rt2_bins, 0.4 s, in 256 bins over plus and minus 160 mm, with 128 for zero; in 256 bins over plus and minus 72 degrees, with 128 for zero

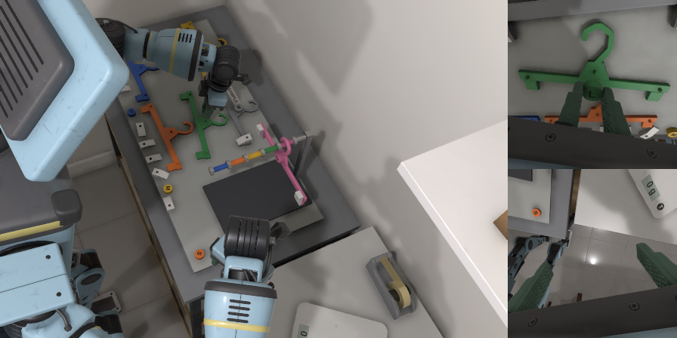R 376 -301 1081, 0 1 -100, 43 -91 -1, 110. L 542 268 856, -24 8 -97, -31 -95 -1, 24. Base. Camera 188 -583 2072, 28 43 -86, 90 -42 8

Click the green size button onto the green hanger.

0 128 128 128 128 128 128 0 128 128 124 128 128 127 255 128 128 128
